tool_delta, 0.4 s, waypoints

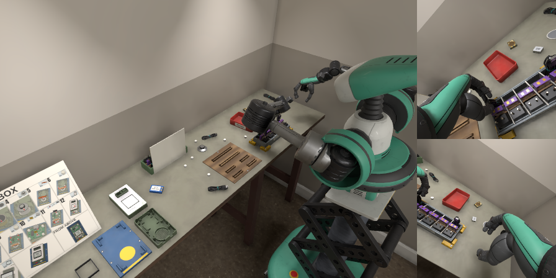R 499 791 1354, -13 99 -10, -75 -3 67, 43, tips 15 18 124, 24 76 125, 6 76 125, -10 40 66, -21 39 60. L 262 874 1193, 0 100 1, 71 1 -71, 13, tips 15 -32 125, 23 -60 125, 7 -59 126, -10 -43 56, -22 -42 51. Base. Camera 964, 0 62 78, 100 0 0

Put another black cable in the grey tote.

R500500500t499499500i500500500r500500500l500500500 L500500500500500500514t500506500i500492500m500491500r500501504l501503503
